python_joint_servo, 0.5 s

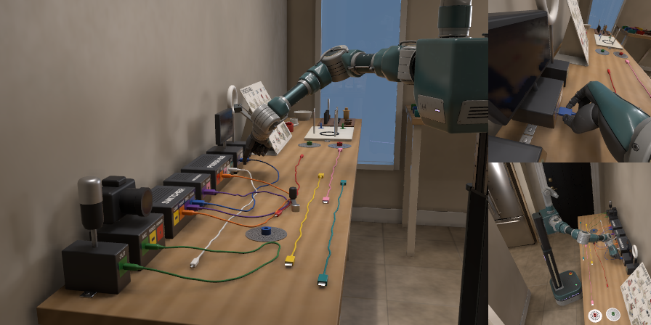R joints 92 71 -123 94 -137 83 -13, 496 -538 55, 43 -26 -86, -47 -88 3, 2, tips 14 36 123, 15 62 125, 7 45 63, -10 43 56, -22 42 51. Torso joints 738. Base. Camera 708 1235 454, -11 -97 -23, -99 12 -2
arm.servo_j([1.614, 1.231, -2.138, 1.643, -2.384, 1.446, -0.224])
arm.gripper.move(0.002)
arm.move_thumb(0.014, 0.036, 0.123)
arm.move_index(0.015, 0.062, 0.125)
arm.move_middle(0.007, 0.045, 0.063)
arm.move_ring(-0.010, 0.043, 0.056)
arm.move_little(-0.022, 0.042, 0.051)
torso.move(0.738)
base.move(0.000, 0.000, 0.000)

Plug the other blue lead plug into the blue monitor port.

arm.servo_j([1.607, 1.209, -2.132, 1.613, -2.375, 1.437, -0.218])
arm.gripper.move(0.000)
arm.move_thumb(0.020, 0.072, 0.105)
arm.move_index(0.023, 0.024, 0.104)
